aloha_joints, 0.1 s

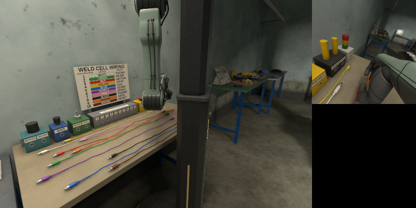R joints 77 -10 115 -7 -62 42, 201 -456 111, 33 -16 -93, -35 -94 4, 16, tips 22 32 128, 23 81 131, 8 52 89, -14 49 80. Torso joints 774. Base. Camera -198 664 458, 36 -88 -30, -93 -37 -3
[1.338, -0.174, 2.008, -0.123, -1.076, 0.725, 0.14, 0.022, 0.032, 0.128, 0.023, 0.081, 0.131, 0.008, 0.052, 0.089, -0.014, 0.049, 0.080, 0.774, 0.000, 0.000, 0.000]

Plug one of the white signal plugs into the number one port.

[1.196, -0.145, 1.972, -0.361, -1.164, 1.046, 0.14, 0.022, 0.032, 0.128, 0.023, 0.080, 0.130, 0.008, 0.052, 0.089, -0.014, 0.049, 0.080, 0.774, 0.000, 0.000, 0.000]
